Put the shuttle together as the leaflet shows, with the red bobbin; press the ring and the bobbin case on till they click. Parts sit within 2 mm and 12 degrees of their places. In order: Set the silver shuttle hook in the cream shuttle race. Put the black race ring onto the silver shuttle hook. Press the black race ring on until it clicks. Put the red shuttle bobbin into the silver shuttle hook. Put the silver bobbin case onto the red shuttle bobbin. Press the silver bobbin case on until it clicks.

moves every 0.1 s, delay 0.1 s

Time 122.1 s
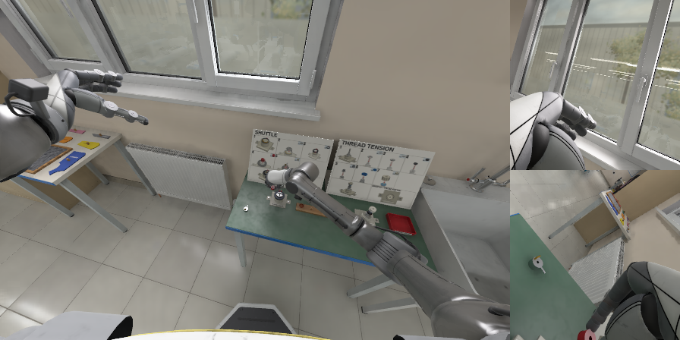C546 R524671382501594535403492524008t515531634i518562636m507548572r489545564e597629288 L430545345547547575563541434104t509510633i525388635m506387635r489387631e352525242

R513515498t501506499i501494499
R506512498m500500501r500499501
R502506498500500499500m500500502r500499502
R501501499i500493498
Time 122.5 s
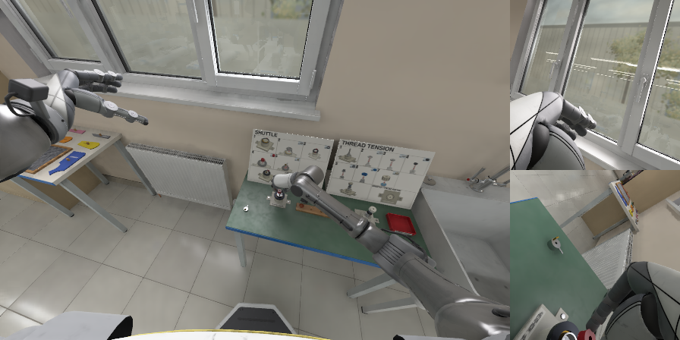C546 R530678381506594534403497525008t515530635i518563637m507548571r489545563e599629286 L430546345547547575563541434104t509510633i525388635m506387635r489387631e352525242

hold
hold
R502502498501500501500
R504504496501500502500
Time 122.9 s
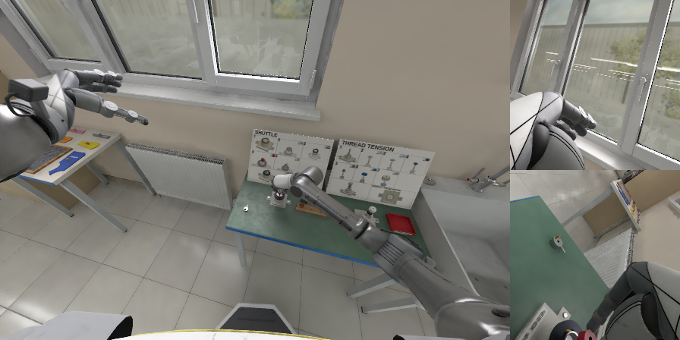C546 R530678381506594535403497525008t515530635i517562636m507548572r489545565e599629286 L430546345547547575563541434104t509510633i525388635m506387635r489387631e352525242

R504503496
R502502498
R500502500
R500503500
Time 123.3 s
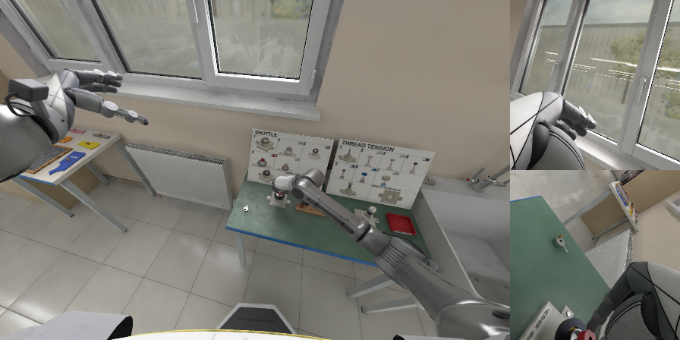C546 R531679380505594535403496525008t515530635i517562636m507548572r489545565e599630285 L430545345547547575563541434104t509510633i525388635m506387635r489387631e352525242

R500502500
R500502500
R501502500
R501503499
